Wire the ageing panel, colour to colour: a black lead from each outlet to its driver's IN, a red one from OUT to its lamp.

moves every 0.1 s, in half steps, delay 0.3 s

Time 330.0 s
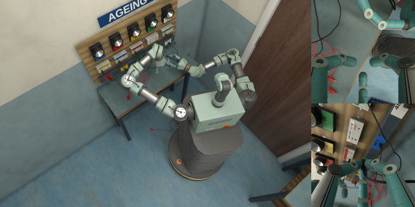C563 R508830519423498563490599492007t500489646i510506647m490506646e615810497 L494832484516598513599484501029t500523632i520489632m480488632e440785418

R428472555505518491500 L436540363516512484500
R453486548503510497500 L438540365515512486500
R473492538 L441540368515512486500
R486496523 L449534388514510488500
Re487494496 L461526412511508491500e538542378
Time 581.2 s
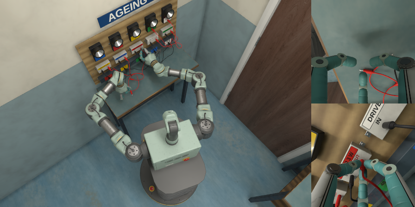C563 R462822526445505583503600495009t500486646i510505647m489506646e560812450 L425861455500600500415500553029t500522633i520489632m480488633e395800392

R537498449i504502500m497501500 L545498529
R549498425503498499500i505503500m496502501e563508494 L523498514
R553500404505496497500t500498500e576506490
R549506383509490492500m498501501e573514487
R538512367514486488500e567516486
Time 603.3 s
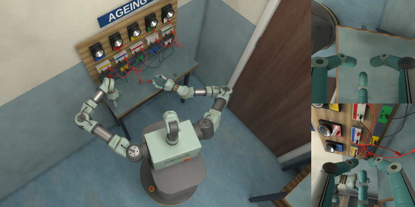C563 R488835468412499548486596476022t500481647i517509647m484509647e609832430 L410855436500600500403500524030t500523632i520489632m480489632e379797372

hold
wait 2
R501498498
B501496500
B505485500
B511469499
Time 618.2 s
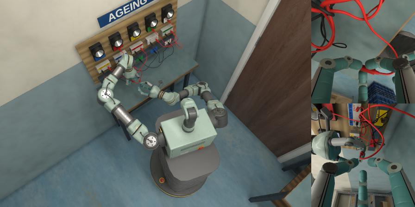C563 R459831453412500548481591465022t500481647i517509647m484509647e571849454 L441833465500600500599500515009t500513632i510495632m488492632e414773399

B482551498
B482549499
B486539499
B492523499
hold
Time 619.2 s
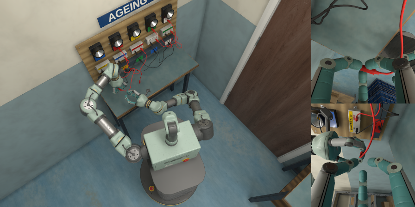C563 R439831438413500549480591464022t500481647i517509647m484509647e551849437 L421833450499600500599501514009t500513632i509495632m488492632e394773384

hold
hold
hold
hold
hold
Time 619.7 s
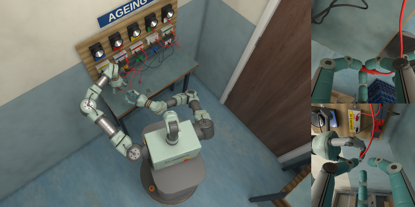C563 R437831436412500548480592465022t500481647i517509647m484509647e550849437 L420833448500600501599500515009t500513632i509495632m488492632e393773383

hold
R497486501491502489500m499501500
R494476506480504477500
R486466510473504466500
R479470512471504466500 Li495499498
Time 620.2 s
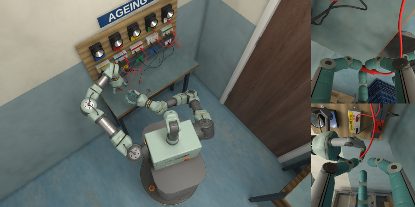C563 R438831437413500548480591465022t500481647i517509647m483509647e549849438 L420833449500600500599500514009t500513632i509495632m488492632e393773383

R469484518479502474500
R462500522488502486500
R459510525
R463510524
R469508518
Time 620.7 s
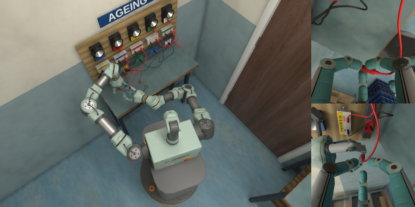C563 R434827440416525549497587450023t500481647i517509647m483510647e541836442 L420833449500600500599500514009t500513632i510495632m488492632e393773383

R477506512t500505500i495498500m504498500
R486502506t500506500i495497500
R494498505t500506500i494497500m504498500
R499496502t500506500i494497500m504497500
Rt500506499i494497499m504497500
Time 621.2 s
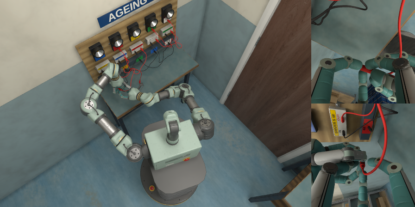C563 R426830445417528548499586449019t500483647i515509647m484509647e536834441 L420833449500600500599500514009t500513632i510495632m488492632e393773383

Rt500501499i494496499m504497500
Rt500502499i498497499m501499500
Rt500506497i494495496m505497497
Rt500510496i490493494m509496495
Rt500512494i488492492m511494493
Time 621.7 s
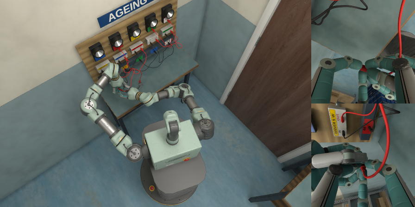C563 R425830445417528549499586449009t500487647i510507648m488506647e536834441 L420833449500600500599500514009t500513632i510495632m488492632e393773383

Rt500511495
hold
Rt500508497i492493495m507496496
hold
Rt500508496i491492494m508495495 Li496499498m507504494
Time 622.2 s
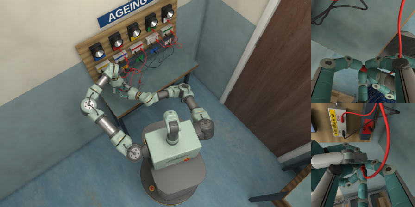C563 R425830445417528549498586449007t500489647i509507647m489506646e536834441 L420833449500600500599500515009t500513632i510495632m488492632e393773383

Rt500509495i490491493m509495494 Lt500499499i499500499m503502498
Rt500509496i491492495m508495496 Lt500501500i501500500m499500500
Rt500508496i492493495m507496496 Lt500502500i502499500m498499500
Rm508496496 Lt500504500i503498500m498499500
Rt500509496i490491494m509495495 Lt500505500i504498500m497498500
Rt500510495i489491493m510494494 Lt500510501i508495501m494496500
Rm511494494 Lt500510501m495497500
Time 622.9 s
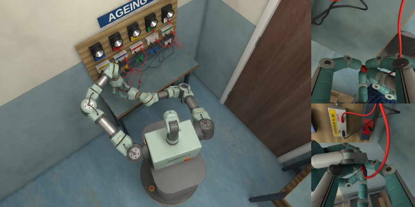C563 R425830445417528549498586449007t500489647i509507647m489506646e536834441 L420833449500600500599500515013t500514632i511494632m486491632e393773383

Lt500508501m497499500
Lt500505500
Ri489490492 Lt500502500
hold
Lt500499501
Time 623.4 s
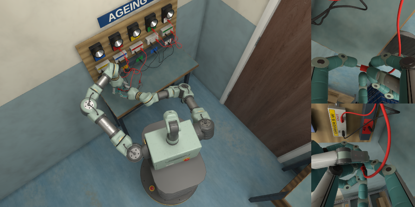C563 R425830445417528549499586449007t500489647i509507647m489506646e536834441 L420833449500600500599500514032t500526632i519489633m480488632e393773383

L497496501t500498501
L491492503t500498500
L488480505t500497500
L490466499
L498452487500494500500t500498500
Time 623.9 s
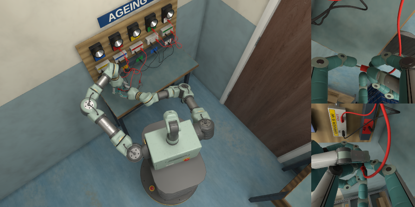C563 R425830445417528549498586449007t500489647i509506647m489506646e536834441 L419832449500600500599500514031t500526633i519489633m480488632e393773383

L503446470500484500500t500498499
Ri489491493m510493495 L500460446500460500500t500497498
L490482426500436500500t500496497
L477510413500412500500
L466528408499398497500t500497498
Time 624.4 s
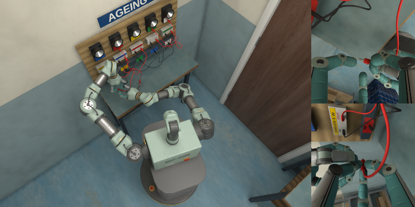C563 R425830444417527548499586449007t500490646i509506647m489507646e535834441 L418824446499600501597500523030t500524633i519489633m480488632e392768380

L457538417500392500500t500499500
R502494501 L449540429500390500500t500500501
R499484504503504505500t500508496i489492493m508494495 L446546445500388500500t500501501
R494466511505510512500t500507497i491493495m506495496 L446554458500388500500
R480438523512522523500 L441562475500388500500
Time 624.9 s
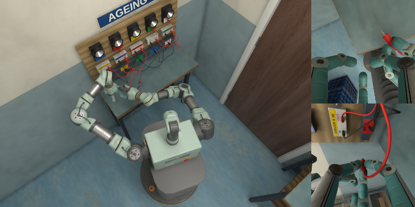C563 R425830445417528549499586449007t500489647i509506647m490506646e536834441 L410829429500600501558500582028t500521632i519489633m480488632e380774365

R468410536515532532500m507495496 L438566485500388500500
R458392548516538535500 L438568489500390500500
R454388555515538532500t500509496i490493494m509495495 L445564487500398500500
R450392558512532521500i489493493 L461550484500418500500
R450402560507528511500t500510495i488492492m511494494 L478534485502442501500
